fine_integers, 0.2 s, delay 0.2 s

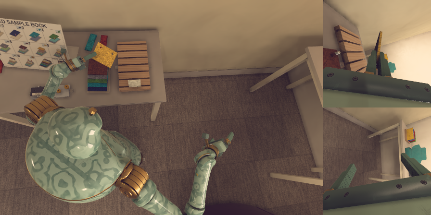R 478 -488 204, 82 -21 -53, 46 -30 84, 110. L 445 354 179, 94 -33 -2, -15 -51 85, 6. Base. Camera 166 -213 1102, 27 8 -96, 59 -80 10
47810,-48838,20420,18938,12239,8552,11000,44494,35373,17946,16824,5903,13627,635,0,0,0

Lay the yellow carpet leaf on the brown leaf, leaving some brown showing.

47821,-48830,20418,18940,12239,8551,11000,42500,37442,15308,14797,8836,13305,40,-15,10,1
